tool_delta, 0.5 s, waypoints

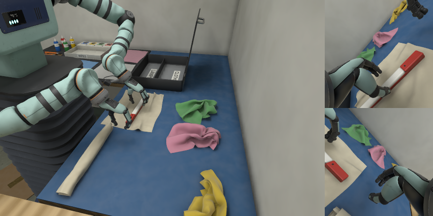R -153 456 538, 2 100 0, 97 -1 -24, 30, tips 12 18 104, 18 61 105, 3 61 105. L -111 482 722, 4 100 -1, -96 4 27, 40, tips 13 -13 104, 18 -66 106, 3 -66 105. Base. Camera 527, 0 58 81, 100 0 0

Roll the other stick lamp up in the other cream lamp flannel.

R500500500500500500501t500500500i500499500m500500500 L500504524500500499498t500500500i500501500m500501500 B500500500
